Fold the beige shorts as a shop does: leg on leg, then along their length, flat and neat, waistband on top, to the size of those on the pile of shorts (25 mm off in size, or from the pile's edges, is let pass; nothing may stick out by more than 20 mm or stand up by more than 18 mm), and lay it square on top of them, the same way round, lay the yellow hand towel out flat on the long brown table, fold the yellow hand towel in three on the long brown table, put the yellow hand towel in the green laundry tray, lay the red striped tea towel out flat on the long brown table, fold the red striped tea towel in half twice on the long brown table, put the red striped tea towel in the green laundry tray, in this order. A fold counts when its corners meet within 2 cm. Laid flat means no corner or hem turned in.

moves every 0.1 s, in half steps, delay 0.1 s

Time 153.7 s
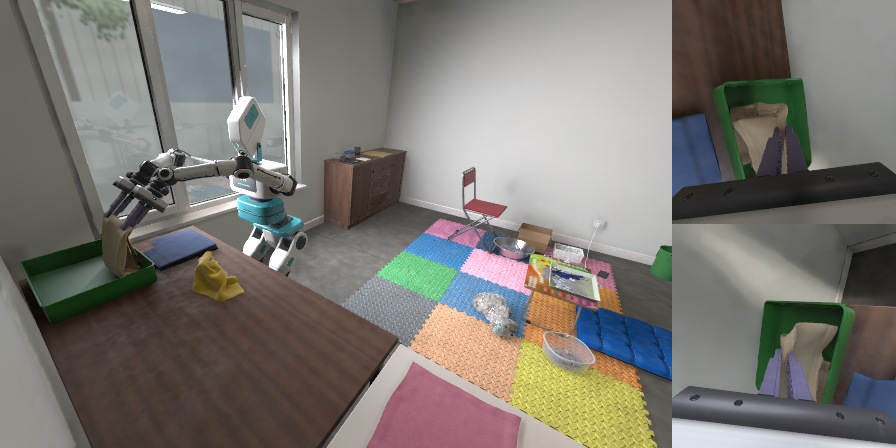C524 R261627529455567441541574553010e281584643 L298627500455567441459426447008e400575561

R518504524503500497500 L519502522503500497500
R517504524503500497500 L518504524503500497500
R517506524505500498500e498488512 L519506522503500497500
R518504524505500498500 L519506522503500497500
R518504524503502497500 L519504522505500498500
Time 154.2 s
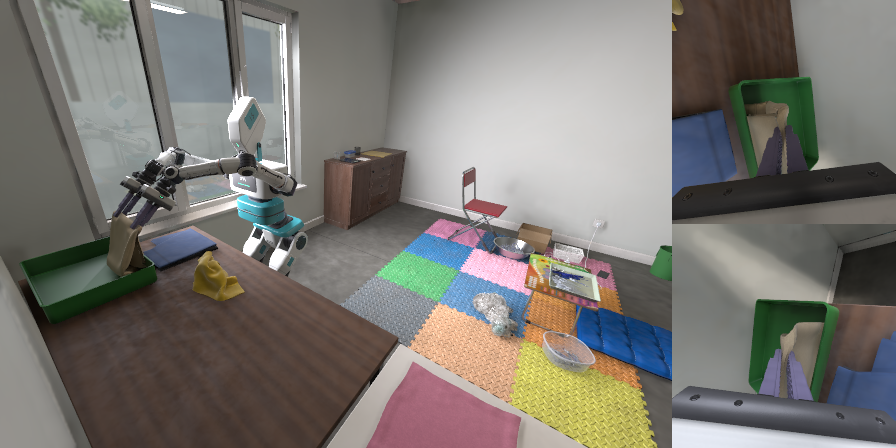C524 R265629535457570444543571556010e280582647 L303629507456570443457429445008e405571561

R517506524 L517506522503500497500
R515508521503500499500 L515508521
R514508520 L515508521501498498500
R514508518503500499500 L516508519503498499500
R516508519 L516510519503500499500
